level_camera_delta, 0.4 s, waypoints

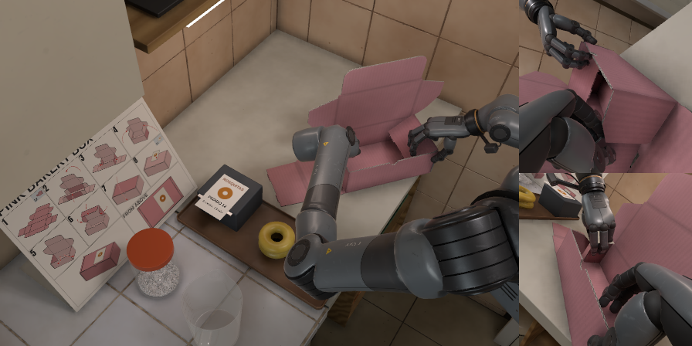R 432 1029 896, -19 98 -1, -91 -17 39, 39, tips 17 22 123, 26 75 125, 6 79 124, -13 41 63. L 210 1050 911, -7 85 52, -96 7 -25, 0, tips 16 -41 122, 24 -55 124, 6 -53 123, -14 -43 57. Base. Camera 1995, 0 78 63, 100 -1 0

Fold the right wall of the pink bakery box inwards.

R498502504501494501482t500512498i500493499m500492499r500500498 L498513499497500500500t505473487i499516493m500513494r500500500
